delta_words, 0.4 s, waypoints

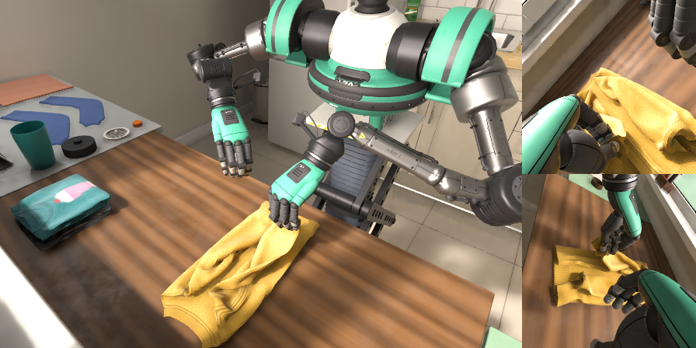R -51 442 668, 0 100 0, 36 0 -93, 49, tips 15 15 124, 21 79 125, 4 79 125, -13 80 121, -28 82 109. L 51 483 527, -1 100 1, 84 0 55, 0, tips 16 -45 123, 16 -59 126, 4 -54 125, -13 -50 122, -27 -52 109. Base. Camera 563, 0 58 82, 100 0 0

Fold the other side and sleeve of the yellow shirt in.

R open 1t500500500i500499500m500500500r500500500l500500500 L right 6 down 18 away 8 ccw 1 open 1t503476488i503522491m501507496r500500500l500500500 B500500500
